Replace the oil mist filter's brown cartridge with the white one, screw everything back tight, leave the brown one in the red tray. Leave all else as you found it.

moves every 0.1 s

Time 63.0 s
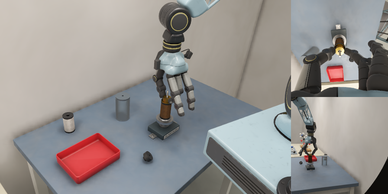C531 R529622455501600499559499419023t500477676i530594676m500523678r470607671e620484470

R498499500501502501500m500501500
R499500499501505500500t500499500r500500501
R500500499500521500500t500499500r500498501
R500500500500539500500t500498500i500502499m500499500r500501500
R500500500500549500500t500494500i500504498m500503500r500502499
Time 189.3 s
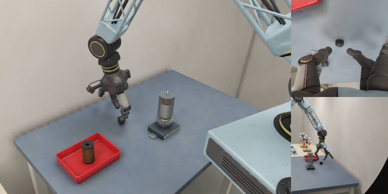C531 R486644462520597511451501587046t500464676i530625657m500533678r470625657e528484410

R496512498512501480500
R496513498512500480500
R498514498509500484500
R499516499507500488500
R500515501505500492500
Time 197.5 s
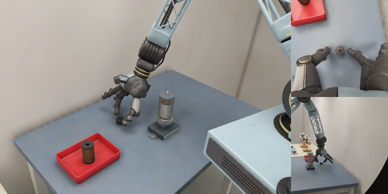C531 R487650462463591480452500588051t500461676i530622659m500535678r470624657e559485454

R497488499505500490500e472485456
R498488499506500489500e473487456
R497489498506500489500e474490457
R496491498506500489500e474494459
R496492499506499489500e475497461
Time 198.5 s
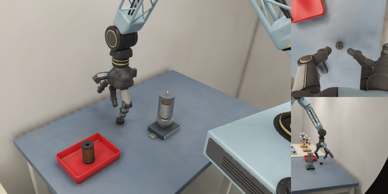C531 R484641461498600499452500588048t500463676i530625657m500535678r470624657e537479417

R500499500
hold
hold
hold
R501505500
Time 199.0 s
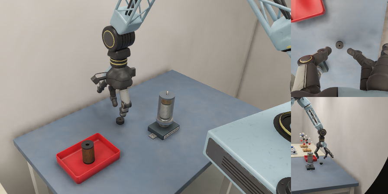C531 R484641461499600500452500588048t500463676i530625657m500535678r470624657e536479415

R502511501t500503500i500497503m500495499r500497502
R503520502t500501500i500501500m500499500r500501500
R504526502t500502500i500499500m500497500r500501500
R503527502i500501499m500501500r500502499
R502522501i500502498
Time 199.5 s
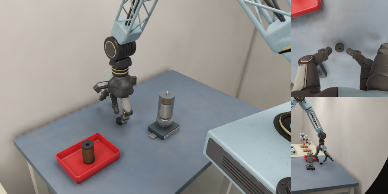C531 R486651462500600500452500588044t500465676i530622660m500532678r470625657e532484420

R501515501m500501500
R501509500
R500504500
hold
hold
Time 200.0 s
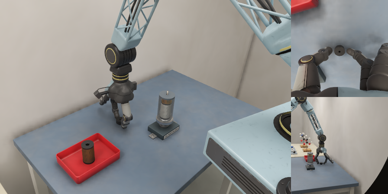C531 R486655462499600500452500588044t500465676i530623659m500533678r470625657e530487422

R499500500500499500500t500501500i500502498m500499500
R499500499t500505500m500496500
R499500499500498500500
R500500499500498500500t500505500m500496500
R500500500500498500500t500504500m500496500
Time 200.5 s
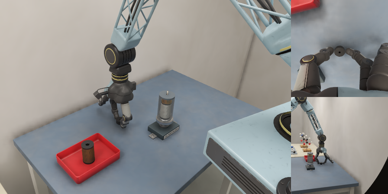C531 R485656462500600500449500586035t500470676i530622659m500529678r470625657e530487422

Rt500504500m500496500
R500499500500499500500t500504500m500496500
R500499500500498500500t500504500m500496500
Rt500502499i500502498m500495498r500499500
R500500501500498500500t500508497i500499501m500486495r500496503
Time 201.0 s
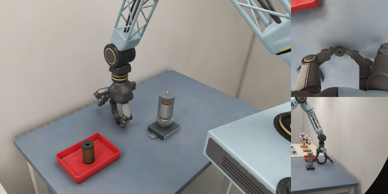C531 R485655462500600500447500585029t500473676i530622660m500525678r470623658e530487422

Rt500513495i500495504m500478492r500493506
R501499500500497500500t500514495i500492506m500478492r500492506
R501494499500487500500t500515495i500491507m500478492r500492506
R500488500500475500500i500492506r500492506
R501479500500463500500i500492505r500492505
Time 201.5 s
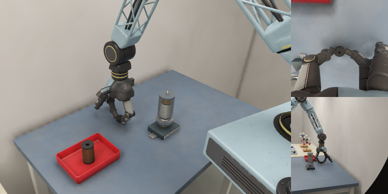C531 R485652462500600500427500568027t500474675i530611668m500524677r470612667e532485424

R503472500500455500500i500495503r500492505
R508463499499451500500i500496503r500492505
R513458498499451500500i500494503r500492505
R519457497499451499500i500496502r500492505
R523459496500452499500i500501499r500493503
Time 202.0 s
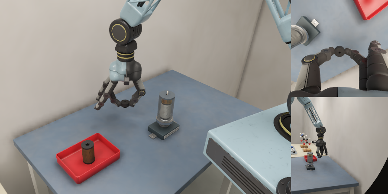C531 R491632461500600500401500486027t500474675i530599676m500524677r470600674e552473427

R525463496500454500500e542476496
R526467495499456500500e540479494
R527470495499458499500r500498501
R527472496499460499500
R528474495499461499500
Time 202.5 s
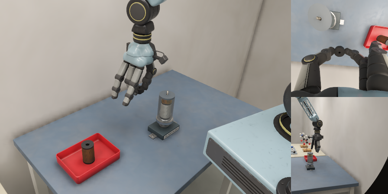C531 R505616458500600500439500421027t500474675i530602674m500524677r470595676e573462424

R529477495499462500500
R528479495499463500500
R528481495500464499500
R529485495500465499500
R529488495499466500500
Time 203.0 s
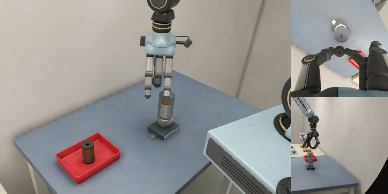C531 R520606456500600501501501400027t500474675i530602674m500524677r470595676e590455416

R527494496499465500500
R522503496500462499500
R514508497500465499500
R506509499499472500500
R502506500499482500500
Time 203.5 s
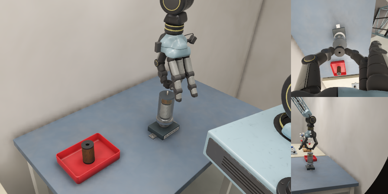C531 R528608455500600500556500417027t500474675i530602674m500524677r470595676e596453414

hold
hold
hold
hold
hold
R501501500
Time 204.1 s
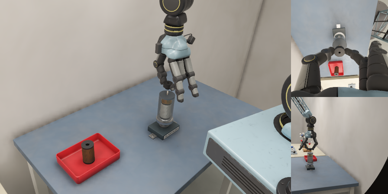C531 R528608455500600500559500419027t500474675i530602674m500524677r470595676e595454415

R503502501
R503503501
R501504500
R500506500
R499506500
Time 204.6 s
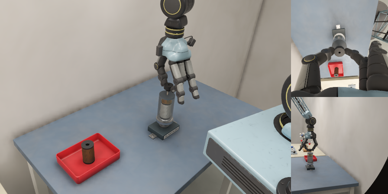C531 R529611455500600500559500419027t500474675i530602674m500524677r470595676e595454416

R500506500
R500505500
R500505500
R500505500
R500506500
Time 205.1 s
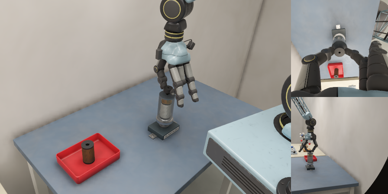C531 R529613455500600500559499419027t500474675i530602674m500524677r470595676e594455419

R500505500
R501503500
R500500500
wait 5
R501500500501519500500
R501500500501538500500t500513496m500480493
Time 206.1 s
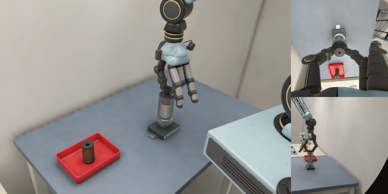C531 R529614455500600500551500414027t500474675i530602674m500524677r470595676e593455419

R500500500500547500500t500512496m500481494
R500501501500546500500m500482494
R500501501500546500500t500511496
R500500500500546500500t500510497m500482494
R500501501500546500500
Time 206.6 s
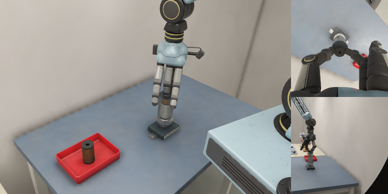C531 R529614455500600500470500405027t500475675i530602674m500525677r470595676e590455415

R500501501501545500500m500483494
R500500501501545499500
R500501501500545499500
R499501501500546500500
R500500502501546500500
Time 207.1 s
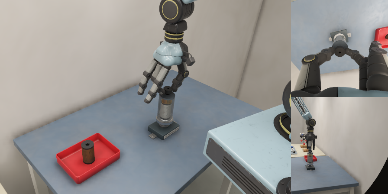C531 R529614454500600499409500458027t500475675i530602674m500525677r470595676e587454412

R500500502501545500500
R500501502500545500500
R500501502500546500500
R500501502500546500500
R500500502501545500500
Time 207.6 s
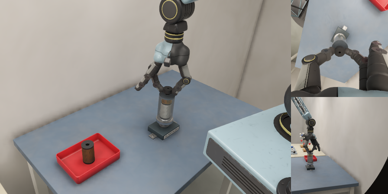C531 R529614454500600499408500538027t500474675i530602674m500525677r470595676e585454409

R500500502501545500500
R500501502500546500500
R500501502500546500500
R501501502500545500500
R501501502500545500500
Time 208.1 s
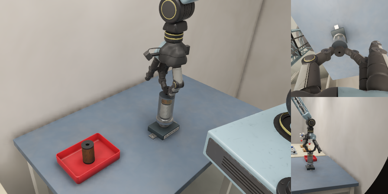C531 R529614454499600500465500594027t500474675i530602674m500524677r470595676e583454407

R501501502500546500500
R501501501500546499500
R501501501501545499500m500485496
R501501501501545500500
R501500501501546500500
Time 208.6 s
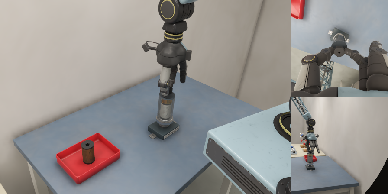C531 R528614455500600500546500589027t500473675i530602674m500524677r470595676e580454404

R501501501500546500500
R500501500500545500500
R500501500500545500500
R500501500500545500500
R500501500500546500500
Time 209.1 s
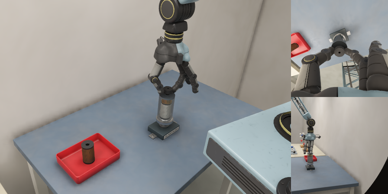C531 R529614455500600500596500526027t500474675i530602674m500524678r470595676e578455401

R500501500500546500500
R499501500500545499500
R499501500500541499500
R499501500501525500500
hold
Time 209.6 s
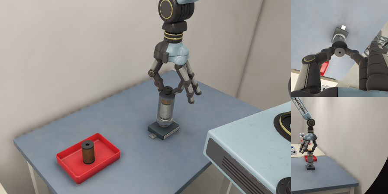C531 R529614455500600500590500456027t500474675i530602674m500525678r470595676e575455398

R499501500500501500500
hold
hold
R500500500500500500500
hold
Rm500483494
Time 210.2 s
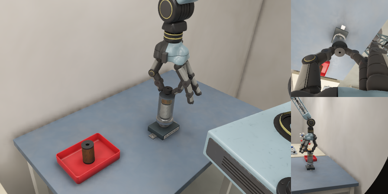C531 R529614455501600500589499455027t500474675i530602674m500525678r470595676e574455398

hold
R500500500
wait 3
R500500500500499500500t500509497m500485495
R499501500500498501500t500504499i500502499m500493498
R499501500500498501500t500499500i500501500m500500501
R500501500500495500500m500501500
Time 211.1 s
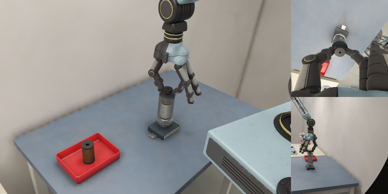C531 R529614455500600500590500457029t500474675i530603674m500526678r470595676e575455399

R500501500500481500500t500499500
R500501500500465500500t500499500i500499501
R500500500500456500500t500497500i500503498m500501500r500505497
R500500500500454500500t500495500i500504498m500503500
R500500500500455500500t500495500m500503500
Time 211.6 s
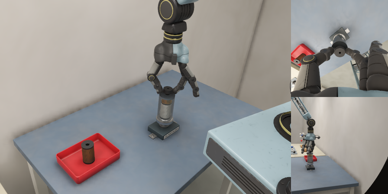C531 R528614455500600500599500515035t500471675i530603673m500529678r470598674e577455401

R501499500499455500500t500497500i500508495r500508496
R500499500499455500500i500511493r500512493
R500500500500454501500i500514489r500514491
R500500500500455501500i500511491r500513491
R501499500500455500500i500509492r500510493
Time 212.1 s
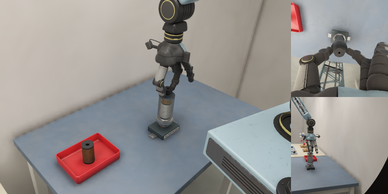C531 R529614455500600500556500583040t500468676i530616665m500531678r470614665e580454404

R500499500499455500500i500509492r500507495
R500500500499455500500r500505496
R500500500500455500500r500505496
R500500500500455500500i500503497
R500500500500455500500i500503497r500503498
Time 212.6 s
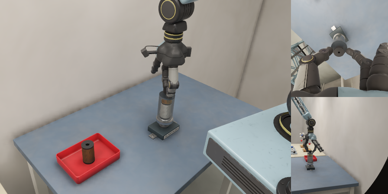C531 R528614455500600500477500597040t500468676i530620661m500531678r470623658e582454407

R501500501500455500500i500503497
R500499500499455500500i500503497
R500499500499455500500i500503497
R500500500500455500500i500506494
R501500500500455500500
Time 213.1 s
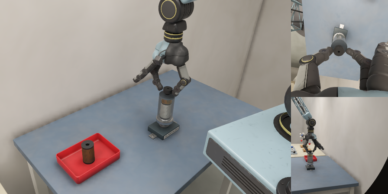C531 R529614455500600500409500542040t500468676i530618663m500531678r470625657e585454410

R501500500500455500500
R500500500499455500500
R500500500499455500500
R500499500500455500500
R500500500500455500500
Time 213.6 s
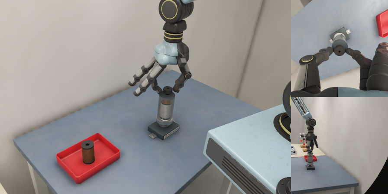C531 R529614455500600500405500470040t500468676i530619662m500531678r470625657e587455412

R500500500500455500500
R500500501499455500500
R501499500499455500500
R501500500500455500500
R500500500500455500500
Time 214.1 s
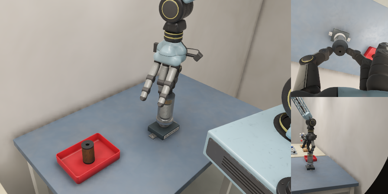C531 R529614455500600500458500409040t500468676i530619662m500531678r470625657e590455415

R500500500500454500500
R500500500499453500500
R500500500499453501500
R500499500500453501500e505501504
R500499500500459500500
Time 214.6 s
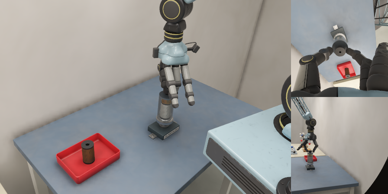C531 R529614455500600500540500408040t500468676i530619662m500531678r470625657e593455419

R500500500500476500500
R500500501500492500500
hold
hold
R500500500500501500500t500502500m500497500
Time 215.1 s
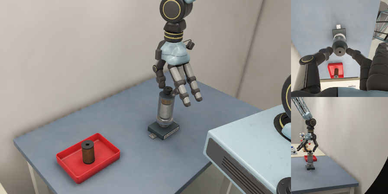C531 R529613455500600500559500419040t500468676i530619662m500531678r470625657e594455420

R500500500500502500500t500504500m500495500
Rm500495500
R499500500500502500500t500504500m500495500
Rt500504501m500500499
R499500500500505500500t500504500m500500499
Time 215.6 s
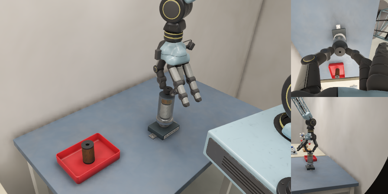C531 R529613455500600500557500418032t500472676i530619662m500527678r470625657e593455420

R499500500500520500500t500505500
R499500500500537500500t500502500
R500500500500545500500t500504499i500505496m500493499r500498502
R501500500501547500500t500507497i500501499m500486496r500494505
R501500500501547500500t500511496i500496503m500481494r500493506
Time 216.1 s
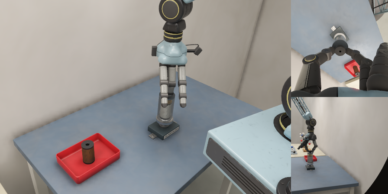C531 R528613455500600500499500400029t500475676i530620661m500527678r470623659e591455417

R500500500500546500500i500493506r500492506
R500500500500546500500t500511496i500494505r500492506
R500500500500545500500i500496503r500492506
R499500499500545500500i500496503r500492505
R499500500500545500500t500512496r500492505
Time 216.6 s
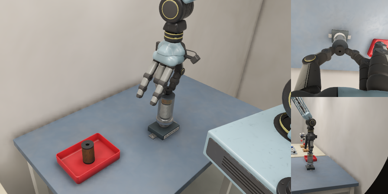C531 R529614455500600500425500434028t500475676i530610669m500526677r470610668e588455414

R499499500500545500500r500492505
R499499499500545500500i500499501m500484495r500492505
R499500499500545500500r500493504
R499500500500545500500
R498500500500545500500
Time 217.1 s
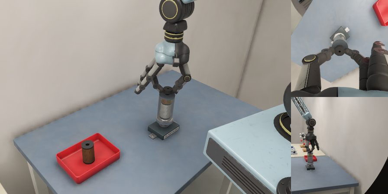C531 R529614455500600499400500510028t500474676i530607671m500525677r470599675e586454411

R498500500500545500500
R498500500501545500500m500485495r500498501
R498500500501545500500
R498500500500546500500
R498500500500546500500
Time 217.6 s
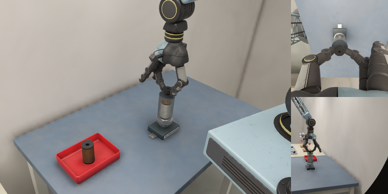C531 R529614455500600500440500580028t500474676i530606671m500525677r470598676e584454408

R498500500501545500500
R498500500501545500500
R498500501500545500500
R498500501500545500500
R498500501501545500500
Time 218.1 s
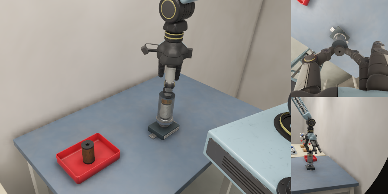C531 R529614454500600499518501598028t500474676i530606671m500525677r470597676e581454405

R498500501501545500500
R498500501501545500500
R498500501501545500500
R498500501501545500500
R499500502500545500500
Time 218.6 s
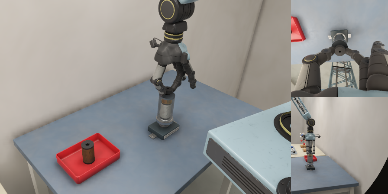C531 R529614454500600500584500554028t500475676i530606671m500526678r470597676e579454402

R499500502500545500500
R499500502501545500500
R500500501501545500500
R500500501501545500500
R500500501500540500500
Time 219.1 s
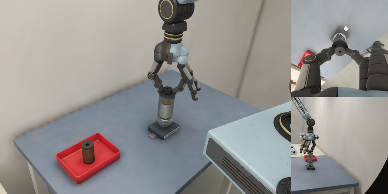C531 R528614454500600500597500476028t500475675i530606671m500526678r470597676e576455399

R500500501500524500500
hold
hold
Rt500510497i500501499m500485496r500499500
R500500501500498500500t500505498i500501500m500493498
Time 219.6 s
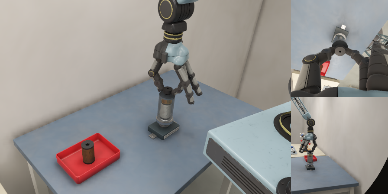C531 R528614454500600500590500455028t500475676i530606672m500526678r470597676e575455399

Rt500499500i500501500m500499500r500501500
R501500500500495500500m500501500r500501500
R501500500500480500500t500499500
R501500501500464500500t500499500
R501500501500456500500t500498500m500502500
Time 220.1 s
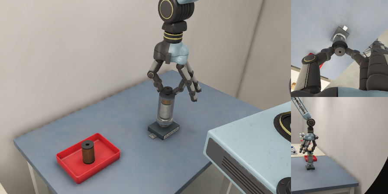C531 R528614455500600500598500482032t500473676i530606672m500528678r470598676e576455400

R500500500500454500500t500496500m500504500
R500500499500454500500t500496500
R500500500499455500500t500496500i500504497m500501500r500505497
R501500501499455500500t500497500i500511492r500514491
R501499501500455500500i500510493r500516490
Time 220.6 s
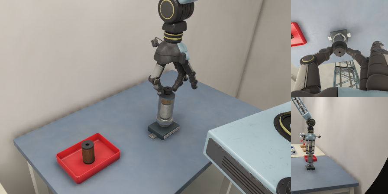C531 R528614455500600500580500560040t500468676i530607671m500531678r470603673e579455403

R500499500500455501500i500516488r500516489
R500500500499455500500i500511491r500513490
R500500500499455500500i500509493r500510492
R500500500500455500500r500507495
R501499500500455500500i500505496
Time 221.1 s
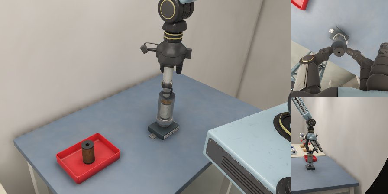C531 R528614455500600500510500600040t500467676i530622660m500531678r470623658e582454406

R501500501500455500500
R500500501499455500500
R501500500499455500500
R501500500500455500500i500502498
R501500500500455501500
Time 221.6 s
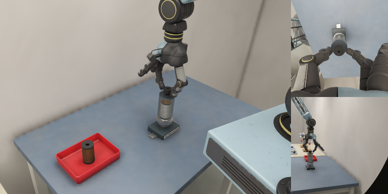C531 R529614455500600500434500575040t500467676i530623659m500531678r470624657e584454408

R500500500499455500500
R500500501499455500500
R500500501500455500500
R501500500500455500500
R501500500500455500500
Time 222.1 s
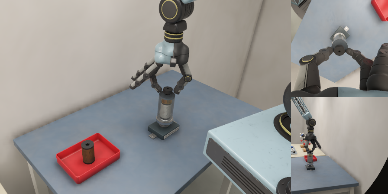C531 R529614455500600500400500502040t500467676i530623659m500531678r470624657e586454411

R500500500499455500500
R500500500499455500500
R500500500500455500500
R500500501500455501500
R500500500500455500500
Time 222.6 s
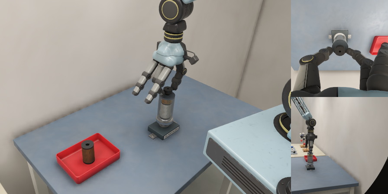C531 R529614455500600500431500428040t500467676i530623659m500531678r470624657e589455414

R501500500500455500500
R500500500500455500500e503501504
R500500500499454500500
R500500500499453500500
R501500501500453500500
